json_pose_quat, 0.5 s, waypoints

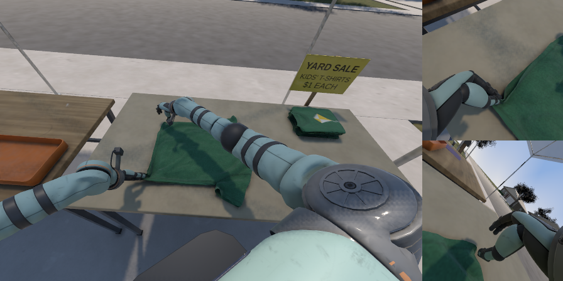R 742 -176 47, 32 12 -94, 88 33 34, 44, tips 13 11 104, 17 67 105, 3 68 105. L 473 9 33, -7 -77 -64, -58 -49 65, 0, tips 11 -36 104, 18 -39 104, 3 -42 107. Base. Head -32 45. Camera 118 -43 585, 53 -37 -77, -52 -85 6
{"right": {"position": [0.742, -0.176, 0.047], "rotation": [0.099, 0.562, 0.809, 0.141], "gripper": 0.044, "thumb": [0.013, 0.011, 0.104], "index": [0.017, 0.067, 0.105], "middle": [0.003, 0.068, 0.105]}, "left": {"position": [0.473, 0.009, 0.033], "rotation": [0.415, 0.856, -0.291, 0.099], "gripper": 0.000, "thumb": [0.011, -0.036, 0.104], "index": [0.018, -0.039, 0.104], "middle": [0.003, -0.042, 0.107]}, "base": [0.000, 0.000, 0.000], "head": [-0.550, 0.780]}

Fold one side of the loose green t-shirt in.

{"right": {"position": [0.720, -0.187, 0.083], "rotation": [0.099, 0.562, 0.809, 0.142], "gripper": 0.043, "thumb": [0.013, 0.012, 0.104], "index": [0.017, 0.068, 0.105], "middle": [0.003, 0.067, 0.105]}, "left": {"thumb": [0.018, -0.072, 0.081], "index": [0.014, -0.016, 0.089], "middle": [0.005, -0.026, 0.096]}, "head": [-0.549, 0.780]}
